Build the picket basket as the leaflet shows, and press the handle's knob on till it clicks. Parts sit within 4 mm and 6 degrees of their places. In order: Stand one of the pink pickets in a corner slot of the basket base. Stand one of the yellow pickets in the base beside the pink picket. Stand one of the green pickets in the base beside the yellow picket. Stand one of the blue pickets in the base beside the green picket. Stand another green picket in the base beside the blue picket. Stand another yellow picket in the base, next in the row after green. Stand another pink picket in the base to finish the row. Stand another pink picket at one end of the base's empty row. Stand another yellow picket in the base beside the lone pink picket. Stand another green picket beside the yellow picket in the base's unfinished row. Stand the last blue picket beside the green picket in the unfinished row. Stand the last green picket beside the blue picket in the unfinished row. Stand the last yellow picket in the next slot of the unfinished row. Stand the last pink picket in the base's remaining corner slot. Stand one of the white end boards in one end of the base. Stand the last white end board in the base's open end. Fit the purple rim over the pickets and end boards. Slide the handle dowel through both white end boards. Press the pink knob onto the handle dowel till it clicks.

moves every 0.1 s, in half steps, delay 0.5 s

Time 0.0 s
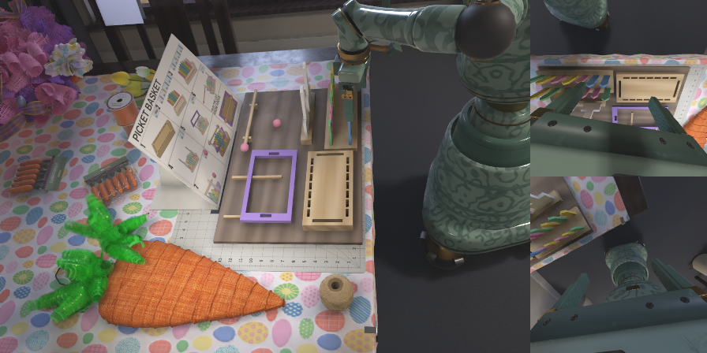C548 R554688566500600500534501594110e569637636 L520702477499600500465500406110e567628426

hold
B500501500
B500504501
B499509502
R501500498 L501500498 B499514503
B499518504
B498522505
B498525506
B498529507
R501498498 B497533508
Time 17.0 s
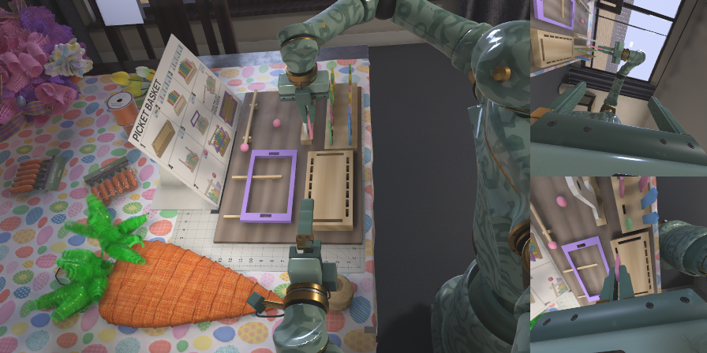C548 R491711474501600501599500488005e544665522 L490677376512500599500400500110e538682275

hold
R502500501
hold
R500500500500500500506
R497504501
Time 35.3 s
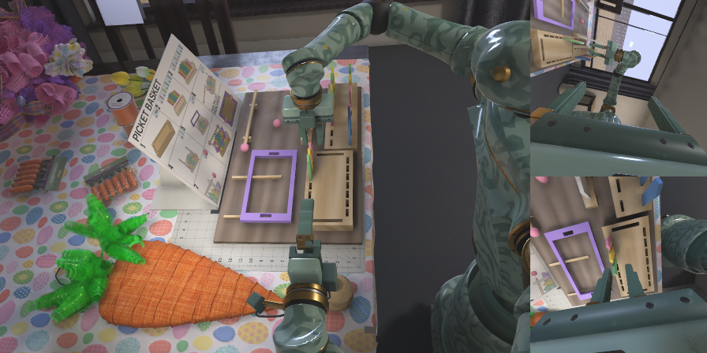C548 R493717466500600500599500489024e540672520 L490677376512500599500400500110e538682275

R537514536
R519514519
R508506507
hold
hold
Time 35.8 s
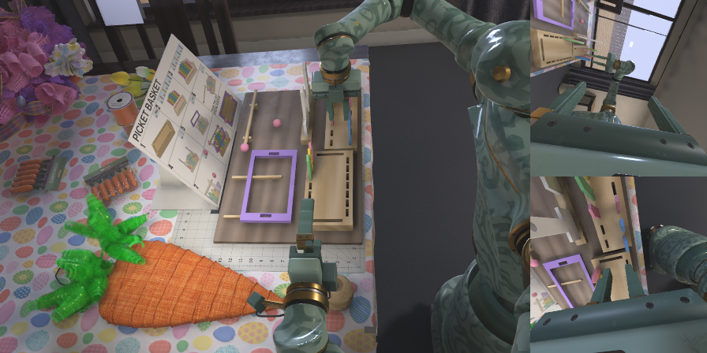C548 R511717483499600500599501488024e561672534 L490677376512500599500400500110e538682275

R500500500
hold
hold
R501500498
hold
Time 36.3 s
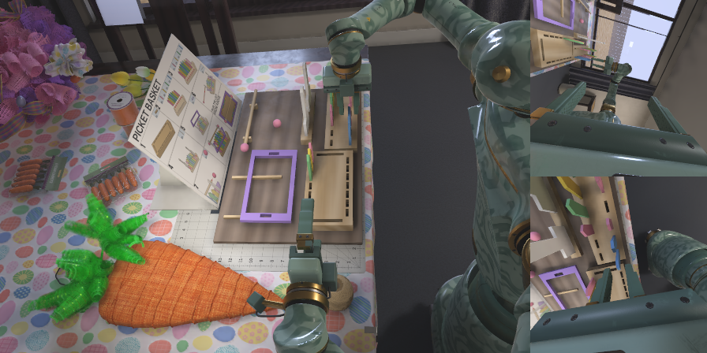C548 R516719488500600500599500488024e569674537 L490677376512500599500400500110e538682275

R500500500
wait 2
R503522499
R501544498
R500554500
R500554500
R501548498
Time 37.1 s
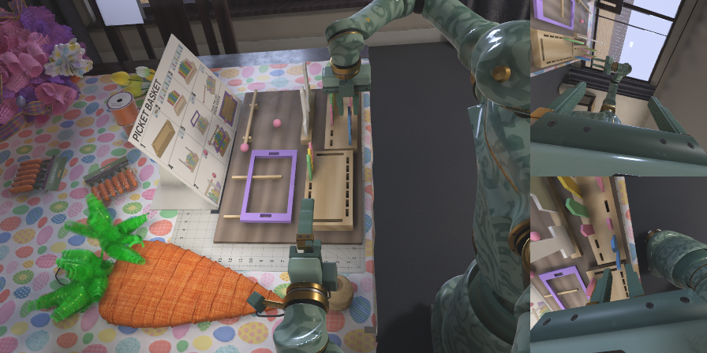C548 R516720488500600500599500488024e568674537 L490677376512500599500400500110e538682275

R501540498
R501524498
hold
hold
R502498501500500500476
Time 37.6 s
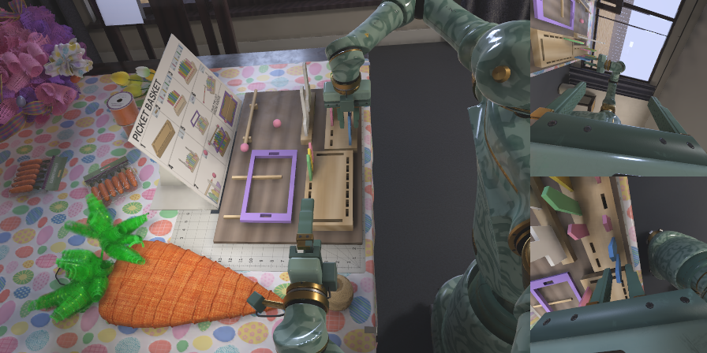C548 R516732488500600500599500488024e569678537 L490677376512500599500400500110e538682275

hold
R500498500
hold
hold
hold
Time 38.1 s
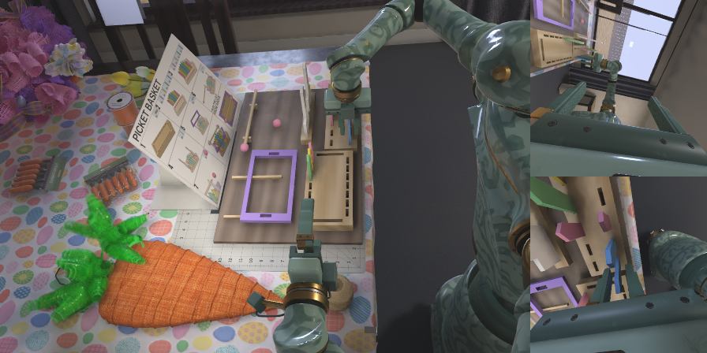C548 R516736488500600500599500488022e568680537 L490677376512500599500400500110e538682275

R502476501
R502452501
R500430500
R499418497
R492420487
R480432472
R463454452
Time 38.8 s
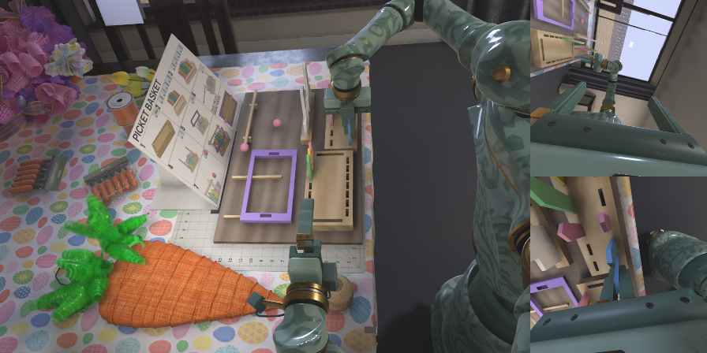C548 R516734488500600500599500488005e568679537 L490677376512500599500400500110e538682275

R449474432
R441490419
R440498416
R440500414
R440504416
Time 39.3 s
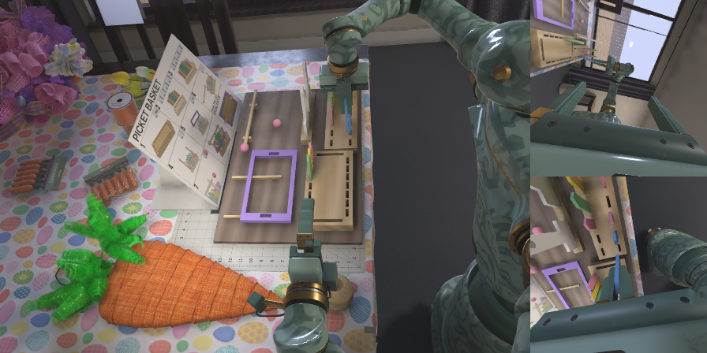C548 R514715485500600500599500488005e564672535 L490677376512500599500400500110e538682275

R443516426499498502500
R453532444
R470554471
R485568495
R495566509
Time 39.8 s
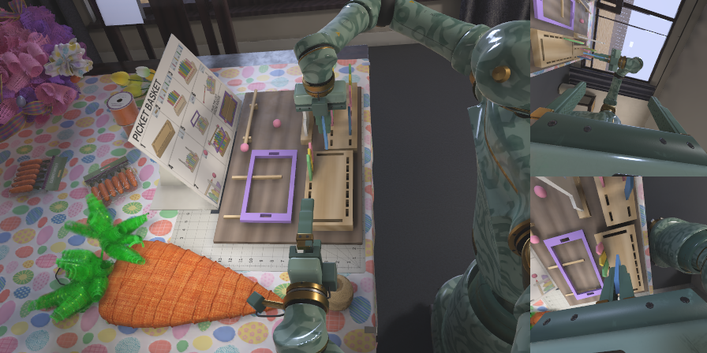C548 R498711464501600501599499488005e540669520 L490677376512500599500400500110e538682275

R500550513
R501526509
hold
R502500501
hold
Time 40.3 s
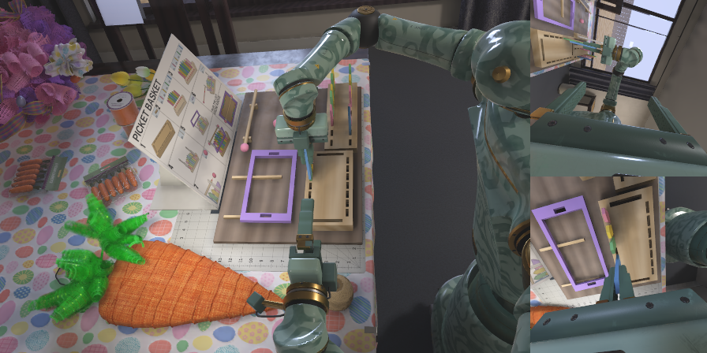C548 R487722452501600501599499489005e530675509 L490677376512500599500400500110e538682275

hold
hold
hold
hold
R502496501
hold
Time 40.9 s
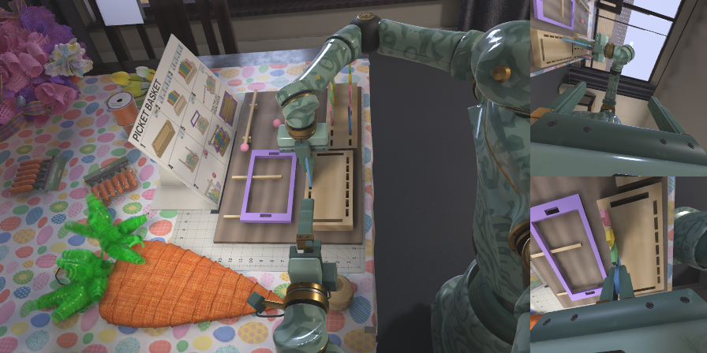C548 R487729453500600500599500489005e531679510 L490677376512500599500400500110e538682275

R500498500
hold
R501504498500500500506
R499510497
R497514497
R499514497
R503518499e502520501
R502526501
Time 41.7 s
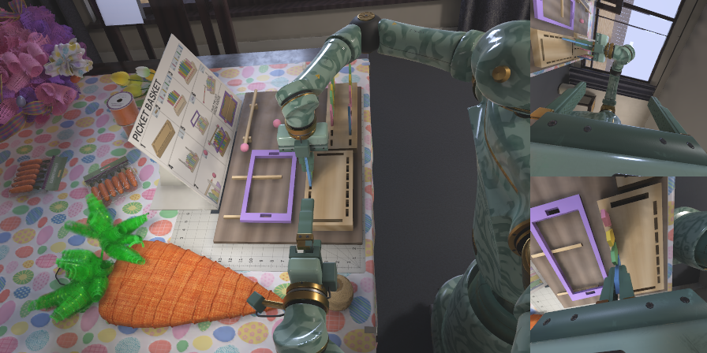C548 R487729454500600500599500489005e531678510 L490677376512500599500400500110e538682275

R500522500
R500510500
hold
hold
R502502501499500502518
